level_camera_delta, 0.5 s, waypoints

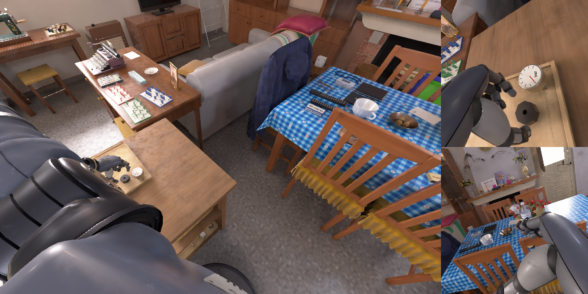R 575 220 -39, -17 48 86, 93 -22 30, 96, tips 15 -12 123, 21 106 124, 4 106 125, -13 107 122, -28 104 102. L -432 688 403, 0 100 0, -46 0 -89, 33, tips 15 -14 124, 15 -79 125, 6 -44 74, -10 -40 66, -21 -39 60. Base. Head 35 51. Camera 748, 0 77 63, 100 0 0

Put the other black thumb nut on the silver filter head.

R500500500 L500528499501500500499t501500500i500500500m500500499r500500500l500500500 B500500500
